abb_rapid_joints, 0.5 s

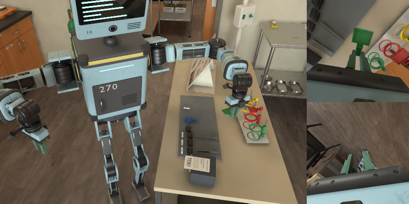R joints 111 84 -92 125 94 -96 -85, 334 -403 205, 0 -2 -100, -80 -59 1, 29. L joints 117 82 -109 97 92 -85 15, 398 527 150, 0 -1 -100, -1 100 -1, 13. Torso joints 500. Base. Camera 1176 -218 992, -74 28 -60, 36 93 -1
T_ROB_R: MoveAbsJ [111.0,83.6,-92.0,124.8,94.3,-96.0,-85.1], vmax, fine, tool0;
T_ROB_R: g_MoveTo 28.7;
T_ROB_L: MoveAbsJ [116.5,81.9,-109.0,96.8,92.3,-85.3,14.9], vmax, fine, tool0;
T_ROB_L: g_MoveTo 12.8;
Set_torso [500.0];
Set_base [0.0,0.0,0.0];

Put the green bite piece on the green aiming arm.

T_ROB_R: MoveAbsJ [110.9,83.6,-92.0,124.8,94.2,-95.9,-85.2], vmax, fine, tool0;
T_ROB_L: MoveAbsJ [118.9,71.9,-111.1,62.9,96.6,-88.1,34.4], vmax, fine, tool0;
T_ROB_L: g_MoveTo 0.0;
